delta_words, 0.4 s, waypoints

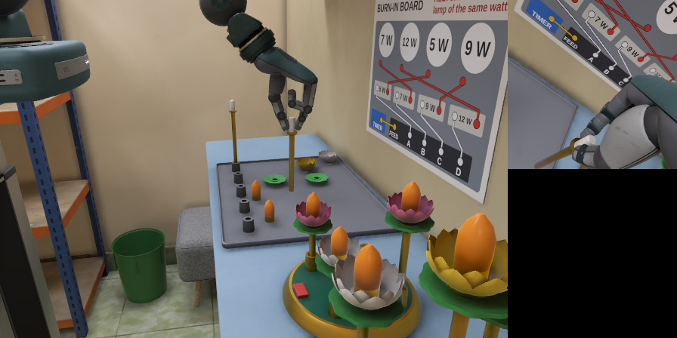R 66 177 685, 0 100 1, 100 0 -3, 1, tips 15 33 124, 16 55 125, 7 44 63. Base. Camera 1193, -1 36 93, 100 3 0

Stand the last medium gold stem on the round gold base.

R right 94 down 10 near 139 cw 13 close 1t501510497i502489496m500500500
